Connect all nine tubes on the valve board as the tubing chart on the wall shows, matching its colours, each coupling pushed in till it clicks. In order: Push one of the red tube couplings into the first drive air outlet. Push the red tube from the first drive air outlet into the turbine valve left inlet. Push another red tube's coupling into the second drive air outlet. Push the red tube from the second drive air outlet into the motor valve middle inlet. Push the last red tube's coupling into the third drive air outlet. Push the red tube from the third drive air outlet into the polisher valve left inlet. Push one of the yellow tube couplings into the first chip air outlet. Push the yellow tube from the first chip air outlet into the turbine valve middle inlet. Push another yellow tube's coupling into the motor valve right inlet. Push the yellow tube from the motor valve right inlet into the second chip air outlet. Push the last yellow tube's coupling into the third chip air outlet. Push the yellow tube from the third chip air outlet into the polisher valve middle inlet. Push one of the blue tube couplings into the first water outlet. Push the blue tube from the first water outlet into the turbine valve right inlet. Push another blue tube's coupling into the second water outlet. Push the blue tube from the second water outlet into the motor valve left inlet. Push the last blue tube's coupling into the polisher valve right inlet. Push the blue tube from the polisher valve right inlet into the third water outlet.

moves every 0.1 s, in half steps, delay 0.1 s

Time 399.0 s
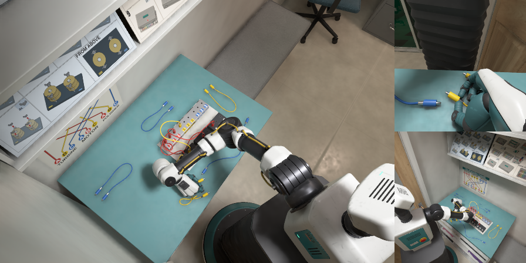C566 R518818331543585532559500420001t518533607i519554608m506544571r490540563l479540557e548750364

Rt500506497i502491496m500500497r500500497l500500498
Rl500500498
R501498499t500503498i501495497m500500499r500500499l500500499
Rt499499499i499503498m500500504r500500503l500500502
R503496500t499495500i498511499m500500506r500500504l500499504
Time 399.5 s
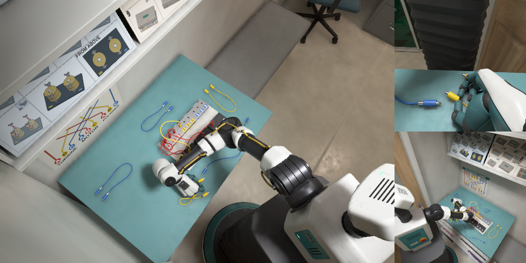C566 R518818331543585532559500420001t519533607i520554609m507544567r491540559l479540554e548750364

R501494499t498493500i498513499m500500506r500499504l500499503
Rt499494500i498510500r500500502
R501492496r500500502l500500502
R503488497t500500499i499501500
R501482499t500501500
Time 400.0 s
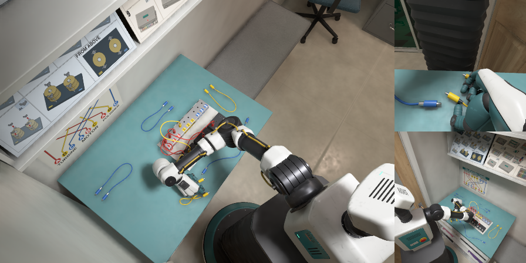C566 R519818331543585532559500420014t517526606i517568608m507544574r491540564l479539557e547749364

R501470499i500499500r499501501l500500501
R500460497
R500468497
R501484499
R501494499
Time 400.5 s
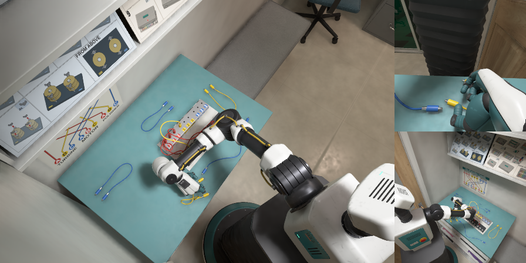C566 R519811331543585532560500420013t517527606i517567608m507544574r490540566l478539559e545742369

hold
hold
R495478485499500501500
R488462469496500504500
R472468465496504507500
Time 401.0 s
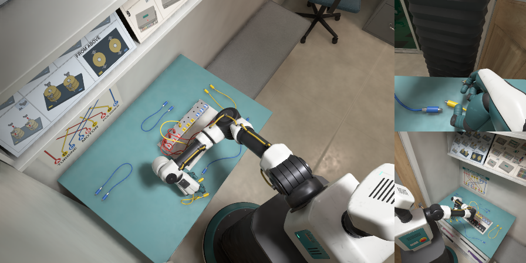C566 R519810330543585531559500419013t517527606i517567608m507544574r490540566l478539559e544741369

R461484471499508507500
R463498487501502501500
R473502494504496493500
R489502497503494491500
R498500496
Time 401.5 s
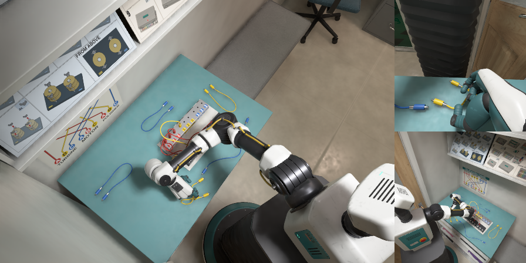C566 R511806325542586530558501419013t517527606i517567608m507544574r490540566l478539559e541745364

hold
hold
hold
R529518522
R555538541503500500500
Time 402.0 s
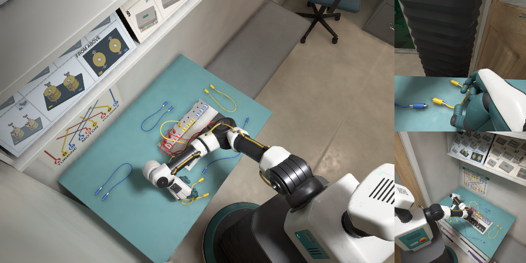C566 R511807325543585531559500420013t517527606i517567608m507544574r490540566l478539559e541748362

R556548542
R538542527
R519530512
R506518503
R500510497
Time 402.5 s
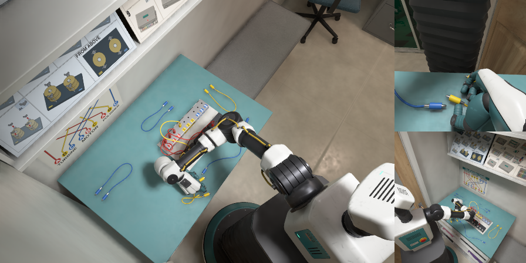C566 R521817333543584532559500420013t517527606i517567608m507544574r490540566l478539559e548746367

R498506496
R500502497
hold
hold
R506498503i499501501r500500501
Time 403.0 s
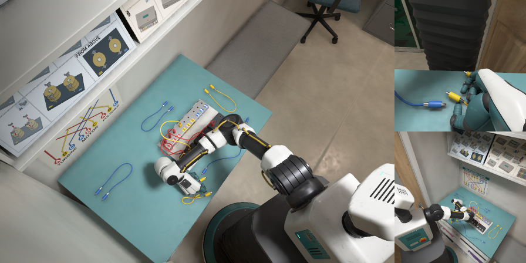C566 R520818333543585532560500420013t518527606i518566607m507544574r490540566l478539559e548748366

R509498505
R509500505
hold
Rt499499501
R503502500i499502501
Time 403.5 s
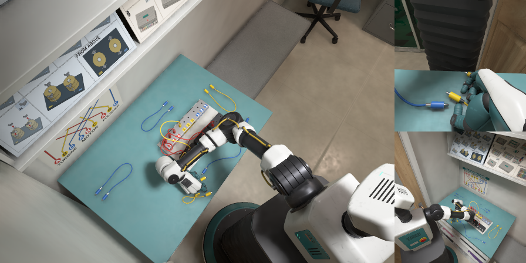C566 R521818334543585532560501420013t517527606i517567607m507544574r490540566l478539559e548746367

hold
hold
Rt500504501i500496501
Rt500504500
Rt500504500i500495500
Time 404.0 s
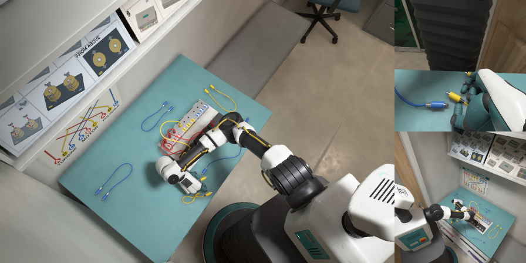C566 R521818334543585532560501420011t518529607i517566608m507544574r490540566l478539559e548746367

Rt500503500i501495500
Ri501495500
Rt500498500
Rt499496500i500496500
Ri500496500
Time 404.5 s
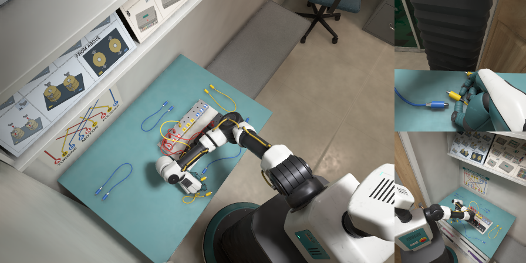C566 R521818334543585532560501420004t518532606i519559607m507544574r490540566l478539559e548746367

Ri500496501
Ri500496501
Ri500496501
Ri500500501
Rt500503500i500498499m500500499r500500499l501500499
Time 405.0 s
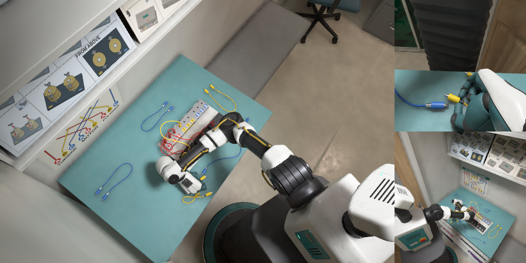C566 R522818334543585532560500420005t518529606i519553608m507544574r490540566l478539559e548746367

Rt500506499i501496498m500500497r500500497l501500497
Rt500507498i501495497
Rt500506498i501494497m500500497r500500497
Rt500506497i501493497m500500497r500500497l501501497
Rm500500497
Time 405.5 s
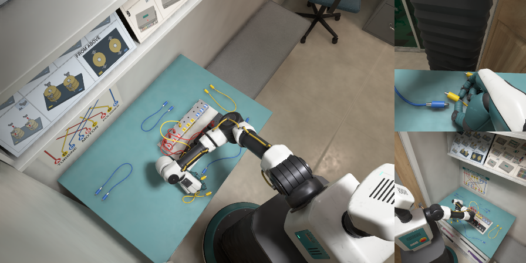C566 R521818334542585532560501420001t519533607i519554608m507544570r490540563l479539557e548746367

Rm500500497r500500497
Ri502492496m500500497r500501497l500500498
hold
Rt499506497m500500498
R504500498t499503499i500495497m499500500r500499500
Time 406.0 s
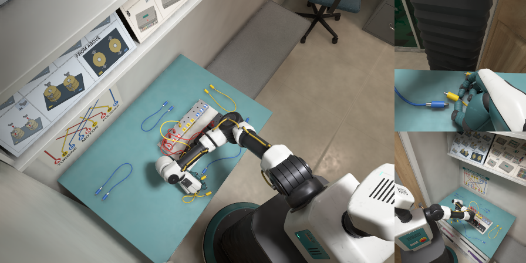C566 R521818334542585532560501420001t519533607i521555609m507544566r490541559l479540553e548746367

R504498498t498498499i498504498m500499505r500500503l500499503
R503496497t498494500i497511499m500499508r500500504
Rt498493500i498513500r500500503
R500494497t499494501i498509501m500501504r500500503l500500502
R501494499t499496500r500500503
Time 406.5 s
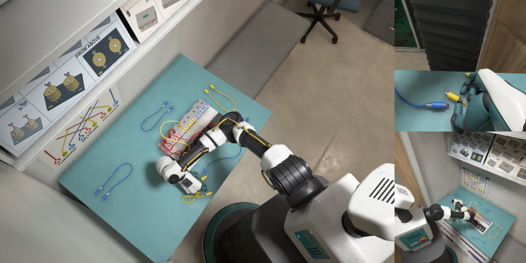C566 R522818334543585532559501420011t517528606i518565608m507543573r490540562l478539556e548746367

R501488499t500499500l501500502
R501480499t500501500r500500502
R500468497l501500502
R500462497
R501468499
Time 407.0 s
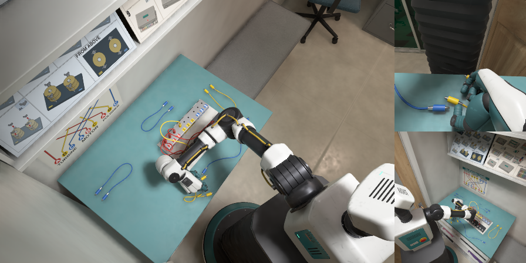C566 R522814334543585532560501420014t517526607i517567608m507544574r490540566l479539559e547742370

R501484499l500500501
hold
hold
R497480480497498500500
R492464465496498499500
